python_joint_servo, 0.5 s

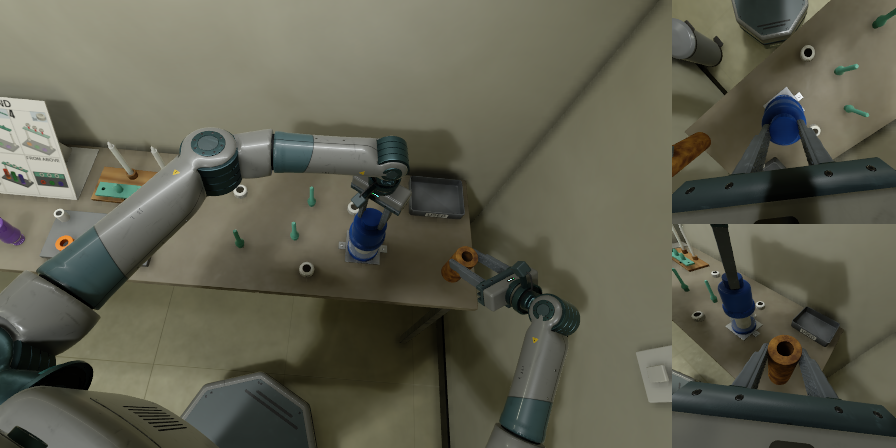R joints 40 37 -23 81 -100 73 -46, 749 -268 187, 39 66 -65, 86 -51 0, 54. L joints 84 6 -89 63 -95 87 -125, 713 -17 197, 0 0 -100, 3 100 0, 50. Torso joints 843. Base. Camera 256 -139 1076, 40 19 -90, 54 -84 6
right.servo_j([0.706, 0.640, -0.394, 1.411, -1.743, 1.276, -0.805])
right.gripper.move(0.054)
left.servo_j([1.472, 0.100, -1.561, 1.092, -1.657, 1.522, -2.179])
left.gripper.move(0.050)
torso.move(0.843)
base.move(0.000, 0.000, 0.000)

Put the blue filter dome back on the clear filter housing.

right.gripper.move(0.044)
left.servo_j([1.480, 0.104, -1.578, 1.097, -1.643, 1.504, -2.866])
left.gripper.move(0.040)
